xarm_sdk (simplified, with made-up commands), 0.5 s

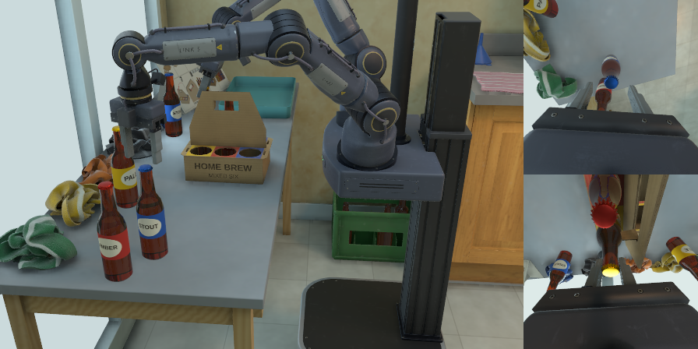R 544 -38 235, 38 -1 -93, 3 100 0, 29. L 562 477 254, 0 0 -100, -93 37 0, 65. Base. Camera 177 1523 719, 11 -90 -43, -99 -12 -1
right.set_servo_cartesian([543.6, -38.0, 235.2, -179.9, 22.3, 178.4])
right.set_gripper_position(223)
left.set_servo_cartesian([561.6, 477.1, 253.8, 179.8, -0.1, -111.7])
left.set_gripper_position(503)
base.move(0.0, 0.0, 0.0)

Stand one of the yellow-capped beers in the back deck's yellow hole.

right.set_servo_cartesian([542.7, -37.9, 208.4, -179.9, 22.1, 178.3])
right.set_gripper_position(323)
left.set_servo_cartesian([561.3, 477.2, 254.0, 179.8, -0.1, -111.7])
